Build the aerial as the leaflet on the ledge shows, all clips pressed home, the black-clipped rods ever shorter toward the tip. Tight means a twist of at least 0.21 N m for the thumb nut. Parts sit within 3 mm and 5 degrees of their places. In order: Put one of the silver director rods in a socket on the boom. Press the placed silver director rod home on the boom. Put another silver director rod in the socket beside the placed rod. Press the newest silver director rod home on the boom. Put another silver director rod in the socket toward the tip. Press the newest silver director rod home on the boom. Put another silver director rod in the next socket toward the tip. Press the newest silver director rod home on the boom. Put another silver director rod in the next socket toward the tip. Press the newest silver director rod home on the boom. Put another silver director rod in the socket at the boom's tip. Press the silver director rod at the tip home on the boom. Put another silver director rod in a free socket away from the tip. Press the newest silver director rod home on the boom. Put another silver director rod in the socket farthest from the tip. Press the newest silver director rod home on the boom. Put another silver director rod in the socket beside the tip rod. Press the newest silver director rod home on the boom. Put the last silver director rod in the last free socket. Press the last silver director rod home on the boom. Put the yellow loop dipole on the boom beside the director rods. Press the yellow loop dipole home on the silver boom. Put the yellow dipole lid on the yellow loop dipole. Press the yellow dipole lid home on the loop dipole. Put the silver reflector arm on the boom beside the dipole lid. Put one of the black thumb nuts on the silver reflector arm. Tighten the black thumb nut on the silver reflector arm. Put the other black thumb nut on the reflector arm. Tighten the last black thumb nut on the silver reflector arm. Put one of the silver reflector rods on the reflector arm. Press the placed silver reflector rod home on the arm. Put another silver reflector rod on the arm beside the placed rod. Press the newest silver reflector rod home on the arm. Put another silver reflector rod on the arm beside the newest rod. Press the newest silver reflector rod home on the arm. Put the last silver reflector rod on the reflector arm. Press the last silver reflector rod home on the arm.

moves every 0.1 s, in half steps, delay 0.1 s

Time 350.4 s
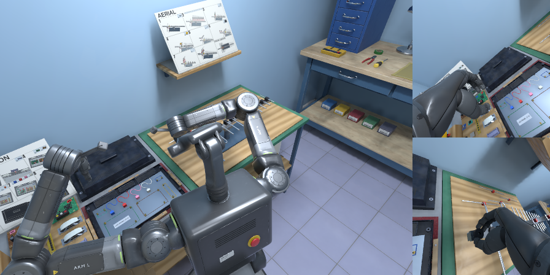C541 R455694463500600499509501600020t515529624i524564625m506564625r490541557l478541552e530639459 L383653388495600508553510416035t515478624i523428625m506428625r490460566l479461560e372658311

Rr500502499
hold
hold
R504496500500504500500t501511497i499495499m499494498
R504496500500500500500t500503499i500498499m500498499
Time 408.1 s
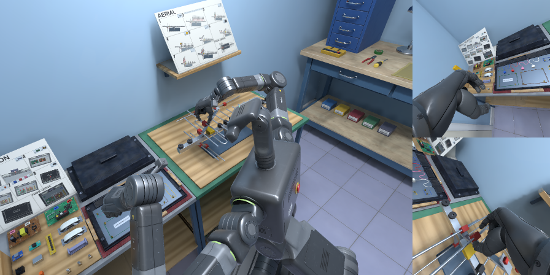C541 R485675487497600503407496537021t515521624i515571626m507544566r490542559l478541553e574648518 L429653349491600504591510461035t515478624i523428625m506428625r490460566l479461560e464658278

R478500511496500496500m500500502l500500503e484492499
R480500509496500498500t500501500m500500502r500500502l500500502
R490502506m500500502
R498506502r500500502
R502510502m500500502r500500502l501500501
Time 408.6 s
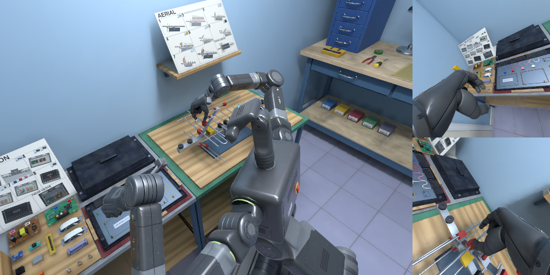C541 R480675489499600500407500537018t515524624i515570626m506543572r490540564l478540558e570646518 L429653349491600504591510461035t515478624i523428625m506428625r490460566l479461560e463659278

R500514500m500500502
R500520502500500498500
R498526502l500499501
R498532500
R498538500500500500500
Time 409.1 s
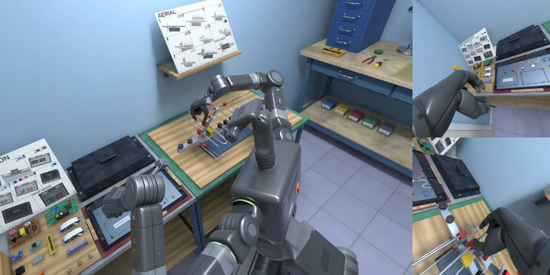C541 R480675488500600500407500537018t514524624i515570626m506543574r490540566l479539559e570646518 L430653348491599504591510461035t515478624i523428625m506428625r490460566l479461560e464658278

R500538506t502500501
R502538512t504499501
R497538514t504499502
R490538510t504499502
hold
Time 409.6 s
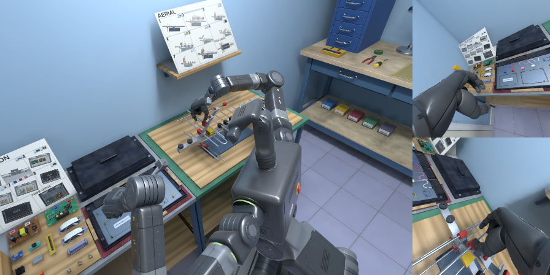C541 R479676489500600499407500537019t515522624i515570626m506543574r490540566l478539560e569647518 L430653348491599504591510461035t515478624i523428625m506428625r490460566l479461560e463658278

hold
Rt503504501
hold
R500536504t504505501
R504526502t504506500
R510512500t504506500
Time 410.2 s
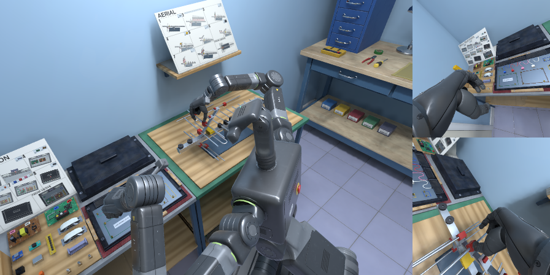C541 R479675489501600499407501536021t514521625i515570626m506543574r490540566l478539560e569647518 L430653348491599504591510461035t515478624i523428625m506428625r490460566l479461560e463659278

R508494500t504506500
R504476502502502504500t503502500i500501500
R503460518502508504500t501497500i500503500e506480492
R503456536502516502500t498495499e508482494
R506468560500524502500t498495499
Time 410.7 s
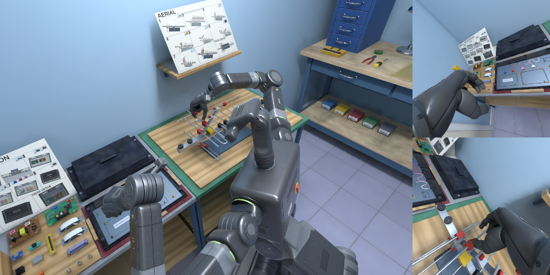C541 R480671490500600499408501539017t518525625i515571626m506543574r490540566l478539560e570645517 L429653349491600504591510461035t515478624i523428625m506428625r490460566l479461560e463659278

R509484580500532500500t498497500
R517502591500536500500
R524514593500538500500
R536528593500540500500e532524505
R543538590502538500500
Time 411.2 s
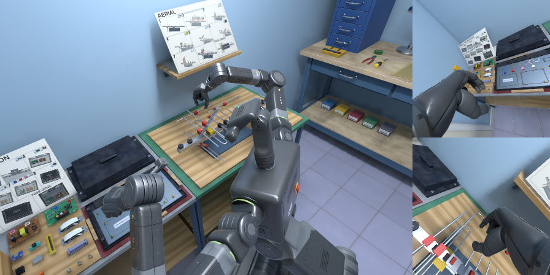C541 R483668510500600499422500563023t515520625i515573626m506543574r490540566l478539560e573647518 L429653349491600504591510461035t515478624i523428625m506428625r490460566l479461560e463659278

R549546586502536500500
R551556584500536500500
R547558582500536500500
R543560582502536500500
R539558585502538500500
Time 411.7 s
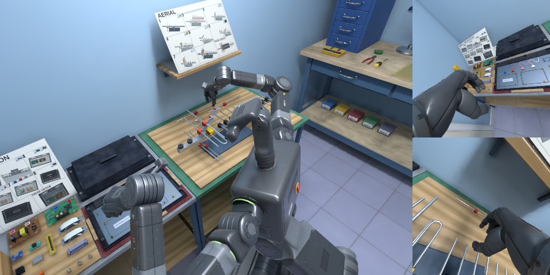C541 R495681534499600499448501585023t515520625i515573626m506543574r490540566l478539560e583657519 L429653349491600504591510461035t515478624i523428625m506428625r490460566l479461560e464658278

R535558587500538500500
R531558589500536500500e502512500
R529558591500538498500e496506502
R528552593502538500500e486504505
R525548591502538500500e480500505
